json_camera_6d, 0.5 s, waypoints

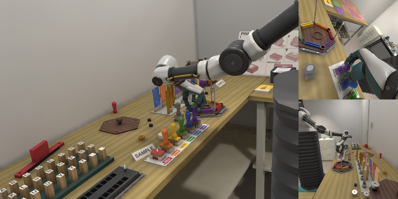R 190 38 1282, 9 95 31, 99 -11 5, 18, tips 15 29 124, 24 61 125, 6 63 125, -10 42 56, -22 42 51. Base. Camera 546, -10 -94 -32
{"arm": {"position": [0.190, 0.038, 1.282], "rotation": [-0.078, -0.307, 0.949, 0.993, -0.113, 0.045], "gripper": 0.018, "thumb": [0.015, 0.029, 0.124], "index": [0.024, 0.061, 0.125], "middle": [0.006, 0.063, 0.125], "ring": [-0.010, 0.042, 0.056], "little": [-0.022, 0.042, 0.051]}, "base": [0.000, 0.000, 0.000]}

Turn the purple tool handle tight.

{"arm": {"position": [0.190, 0.039, 1.282], "rotation": [-0.841, -0.086, 0.534, 0.532, -0.312, 0.787], "gripper": 0.032, "thumb": [0.015, 0.022, 0.124], "index": [0.024, 0.070, 0.125], "middle": [0.006, 0.070, 0.125], "ring": [-0.010, 0.041, 0.064], "little": [-0.021, 0.040, 0.057]}, "base": [0.000, 0.000, -0.001]}
